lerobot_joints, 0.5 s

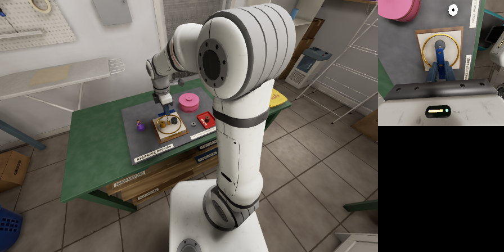R joints -29 14 107 0 59 -83, 468 225 145, -1 0 -100, -93 -37 1, 18. Torso joints 428. Camera 0 145 603, 62 -5 -78, -7 -100 0
{"j1.pos": -28.8, "j2.pos": 13.7, "j3.pos": 107.4, "j4.pos": 0.1, "j5.pos": 59.4, "j6.pos": -83.0, "grip.pos": 16, "t1.pos": 428.2}

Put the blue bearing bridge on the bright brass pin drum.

{"j1.pos": -28.7, "j2.pos": 14.1, "j3.pos": 108.0, "j4.pos": 0.1, "j5.pos": 58.4, "j6.pos": -83.1, "grip.pos": 11, "t1.pos": 428.3}
